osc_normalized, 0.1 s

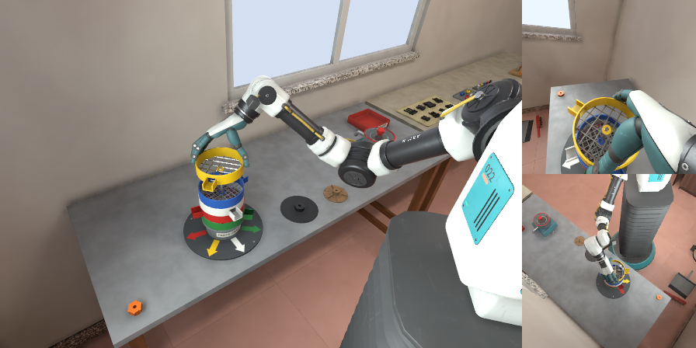R 561 -264 257, -7 41 -91, 99 17 0, 96, tips 16 -23 117, 21 118 117, 5 117 120, -12 113 118, -28 108 99. Base. Camera 316 398 790, 15 -76 -63, -97 -22 3

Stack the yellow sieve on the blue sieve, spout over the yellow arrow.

[0.000, 0.000, -0.088, 0.000, 0.000, 0.000, -1.00, 0.000, 0.000, 0.000, 0.000, 0.000, 0.000, 0.000, 0.000, 0.000, 0.000, 0.000, 0.000, 0.000, 0.000, 0.000, 0.000, 0.000, 0.000]
